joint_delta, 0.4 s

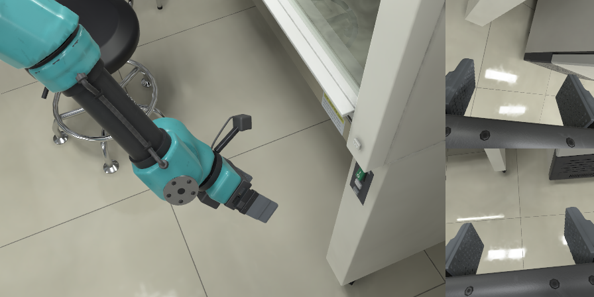R joints -23 56 134 18 -56 153, 519 -34 784, 72 26 -64, 39 -92 6, 94. L joints 8 68 86 7 -18 10, 775 276 652, 68 -12 -72, 36 -80 48, 94. Camera 765 -130 1444, -4 54 -84, 100 -4 -8

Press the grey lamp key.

L501498500502513497500
